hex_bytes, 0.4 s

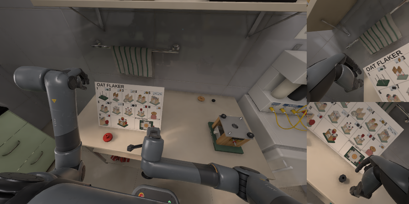R -12 575 247, 0 100 0, 7 0 100, 28, tips 17 16 124, 26 77 125, 6 44 75, -13 40 67. L -345 332 430, -5 94 34, 9 34 -94, 14, tips 16 -31 123, 25 -62 124, 6 -62 124, -13 -40 66. Base. Camera 649, 0 73 68, 100 0 0

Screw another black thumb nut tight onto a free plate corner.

93984999E7FF7FE81CCE78008618007F87BB800800800800800800800800800800800800800D9C800800800800800800800800800800800800800800800
